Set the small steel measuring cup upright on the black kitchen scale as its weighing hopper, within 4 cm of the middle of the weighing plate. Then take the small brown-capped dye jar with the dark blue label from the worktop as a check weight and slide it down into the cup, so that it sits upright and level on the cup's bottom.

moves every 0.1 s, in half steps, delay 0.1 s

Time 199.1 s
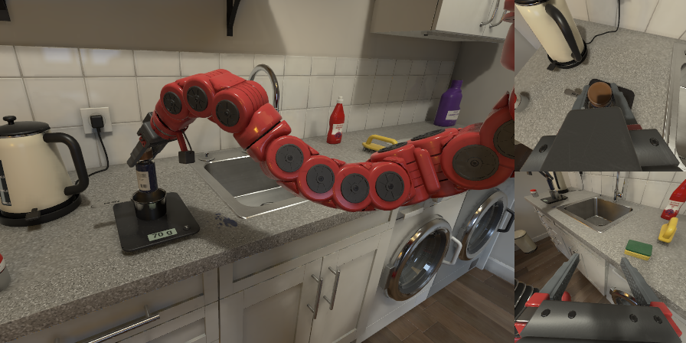C523 R682570457412543520527511596080e736550396 L437565405440569541556499583038e517543361

hold
hold
L503498496
L503500496
L503508496
L501522497
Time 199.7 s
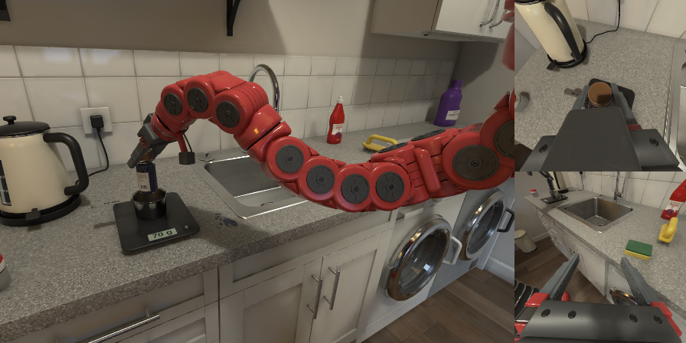C523 R682570457412543520527511596080e736550396 L437566405440569541556499583038e517544361

L502542499499502503500
L504560498
L503560496
L503550496
L503538496
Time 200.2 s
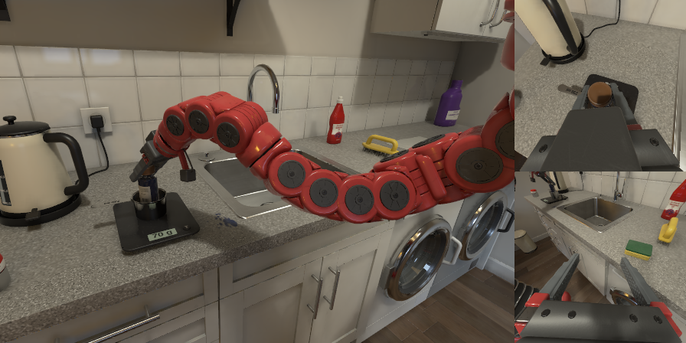C523 R682570457412543520527511596080e736550396 L437576406440568541557500582038e519550359

L503526496
hold
L501502497
hold
hold
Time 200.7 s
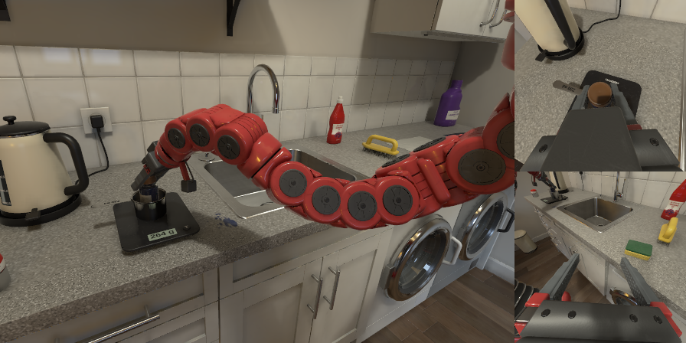C523 R682570457412543520527511596080e736550396 L437580405440568541557500582038e520554359

L501500497500500500523
hold
hold
hold
L504492495
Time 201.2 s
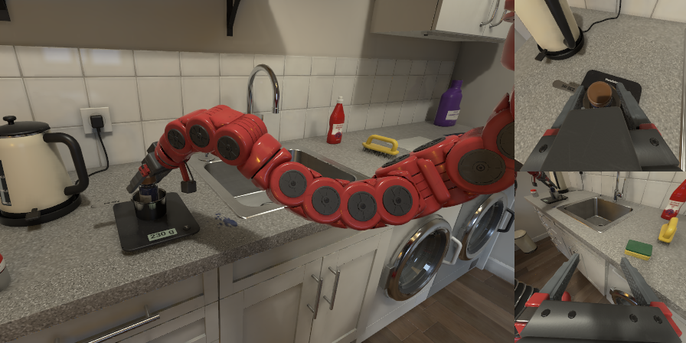C523 R682570457412543520527511596080e736550396 L437581405440568541557500582061e520554359

L511482490
L522466482
L539446471
L555428462
L566416454
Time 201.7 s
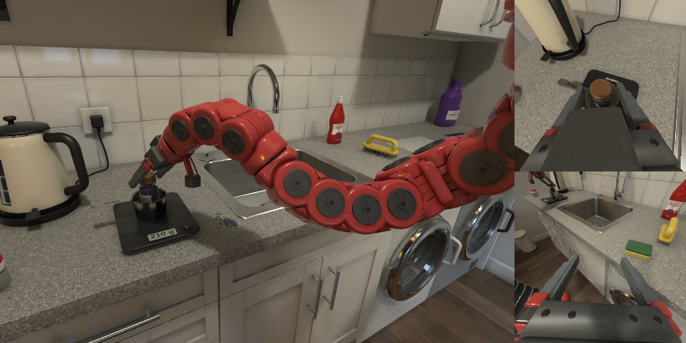C523 R682570457412543520527511596080e736550396 L441575403439568541556500583061e520553355

L569410455
L568414453
L558426460
L545444470
L529464478
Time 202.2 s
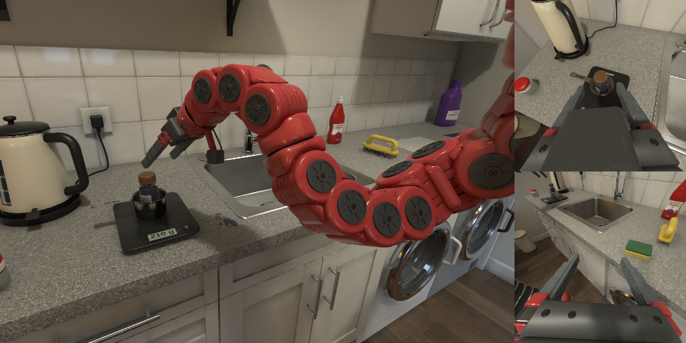C523 R682570457412543520527511596080e736550396 L452560395439568541556501583061e523544341

L517480489
hold
hold
hold
hold
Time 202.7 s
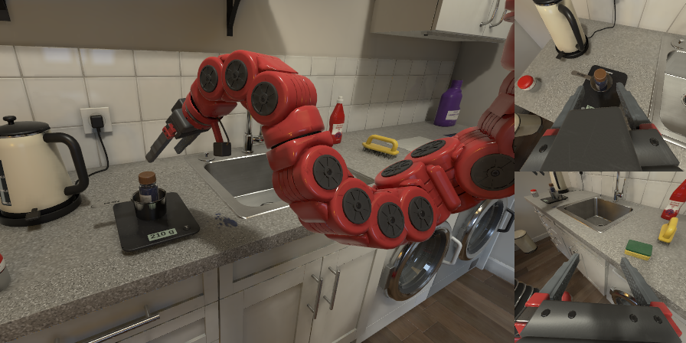C523 R682570457412543520527511596080e736550396 L456556393440568541557500582061e523541338

hold
hold
hold
hold
hold
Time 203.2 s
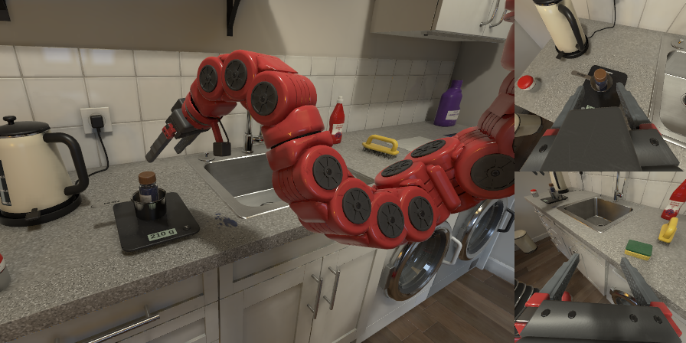C523 R682570457412543520527511596080e736550396 L456556392440568541557500582061e523541338

hold
hold
hold
hold
hold
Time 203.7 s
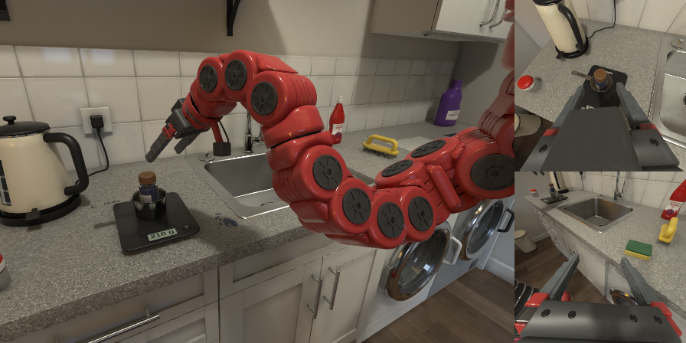C523 R682570457412543520527511596080e736550396 L456556392440568541557500582061e523541338

done
